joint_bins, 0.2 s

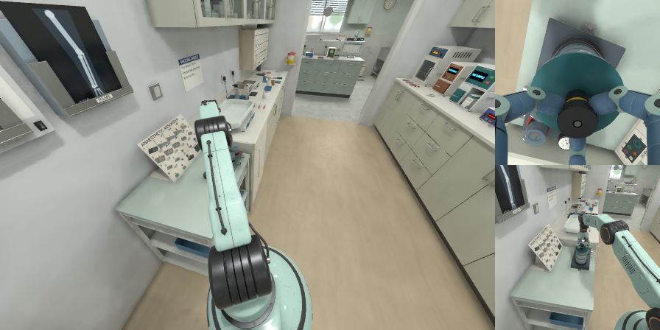R joints 76 61 43 5 75 -52, 167 -669 201, 0 0 -100, 91 -42 0, 27, tips 0 -22 131, 20 10 131, -18 10 132. Torso joints 314. Base. Head -89 41. Camera -30 125 775, 1 -75 -66, -100 -2 0

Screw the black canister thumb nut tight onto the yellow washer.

128 128 128 128 128 213 23 128 128 128 128 128 128 128 128 128 128 128 128 128 128 128
